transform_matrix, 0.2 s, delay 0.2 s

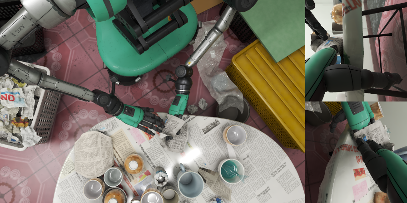R 417 -306 415, 34 -17 -92, 69 72 12, 29, tips 55 104 75, 27 143 97, 4 153 101, -18 145 98, -40 123 85. L 533 -152 377, 83 -5 -55, -12 95 -27, 96, tips 83 -8 103, 24 -142 99, 4 -150 105, -17 -143 100, -37 -117 92. Camera 495 -291 1375, -12 9 -99, 58 81 0
right matrix: -0.644 0.685 0.341 0.417 0.675 0.718 -0.170 -0.306 -0.361 0.121 -0.925 0.415; gripper: 0.029; thumb: 0.055 0.104 0.075; index: 0.027 0.143 0.097; middle: 0.004 0.153 0.101; ring: -0.018 0.145 0.098; little: -0.040 0.123 0.085
left matrix: -0.541 -0.123 0.832 0.533 -0.295 0.954 -0.051 -0.152 -0.787 -0.273 -0.553 0.377; gripper: 0.096; thumb: 0.083 -0.008 0.103; index: 0.024 -0.142 0.099; middle: 0.004 -0.150 0.105; ring: -0.017 -0.143 0.100; little: -0.037 -0.117 0.092

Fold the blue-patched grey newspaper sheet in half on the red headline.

right matrix: -0.646 0.734 0.212 0.430 0.736 0.672 -0.085 -0.291 -0.205 0.101 -0.974 0.424; gripper: 0.031; thumb: 0.056 0.104 0.075; index: 0.026 0.143 0.097; middle: 0.004 0.155 0.100; ring: -0.018 0.144 0.098; little: -0.040 0.123 0.086
left matrix: -0.572 -0.134 0.809 0.533 -0.310 0.949 -0.062 -0.153 -0.760 -0.286 -0.584 0.374; index: 0.026 -0.140 0.100; middle: 0.004 -0.151 0.104
